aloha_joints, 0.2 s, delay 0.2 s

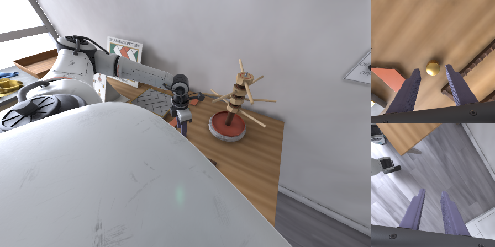R joints 119 42 -94 88 111 -106 -20, 469 -234 364, 0 0 -100, 93 -37 0, 32. L joints 93 82 -116 117 -100 70 20, 346 395 48, 0 0 -100, -28 -96 0, 51. Torso joints 392. Base. Head 53 49. Camera 117 62 559, 40 53 -75, 80 -61 0
[1.631, 1.439, -2.017, 2.047, -1.749, 1.228, 0.356, 0.40, 2.071, 0.737, -1.637, 1.533, 1.939, -1.851, -0.352, 0.25, 0.392, 0.000, 0.000, 0.000, 0.920, 0.849]

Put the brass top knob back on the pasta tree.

[1.618, 1.395, -2.109, 2.007, -1.789, 1.123, 0.378, 0.40, 2.072, 0.737, -1.636, 1.532, 1.939, -1.852, -0.352, 0.25, 0.392, 0.000, 0.000, 0.000, 0.919, 0.849]
